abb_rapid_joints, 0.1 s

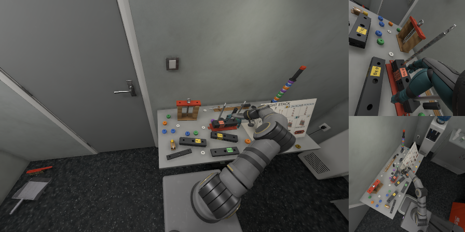R joints 62 60 23 63 19 60 -96, 471 -321 135, -3 2 -100, 81 59 -1, 72, tips 12 -3 105, 18 81 106, 3 83 105. Torso joints 581. Base. Camera 17 148 791, 66 -8 -75, -12 -99 0
MoveAbsJ [62.2,59.7,22.9,63.4,19.2,59.9,-95.7], vmax, fine, tool0;
g_MoveTo 72.5;
Set_thumb [12.3,-3.0,104.6];
Set_index [17.9,81.2,105.6];
Set_middle [3.5,83.1,105.5];
Set_torso [580.7];
Set_base [0.0,0.0,0.0];

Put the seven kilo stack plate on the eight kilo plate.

MoveAbsJ [63.2,59.1,25.0,66.5,14.5,68.4,-108.3], vmax, fine, tool0;
g_MoveTo 71.6;
Set_thumb [12.4,-3.3,104.6];
Set_index [17.9,81.6,105.7];
Set_middle [3.5,81.1,105.5];
